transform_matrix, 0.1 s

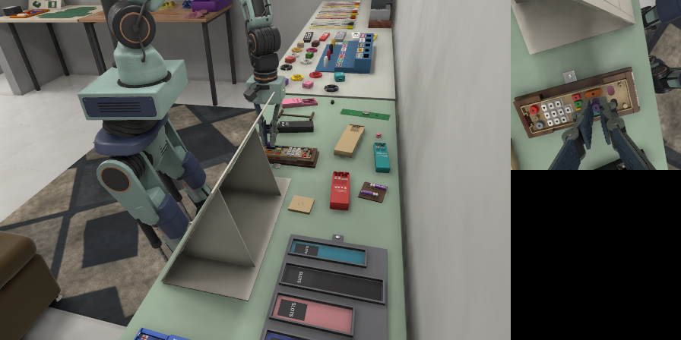R 374 -17 63, 0 -1 -100, -99 17 0, 12. Base. Camera 472 -951 588, -13 82 -56, 99 11 -6
matrix: -0.172 -0.985 0.000 0.374 -0.985 0.172 -0.008 -0.017 0.008 -0.001 -1.000 0.063; gripper: 0.012
base: 0.000 0.000 0.000

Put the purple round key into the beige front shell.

matrix: -0.173 -0.985 0.001 0.374 -0.985 0.173 -0.007 -0.017 0.007 -0.002 -1.000 0.059; gripper: 0.009
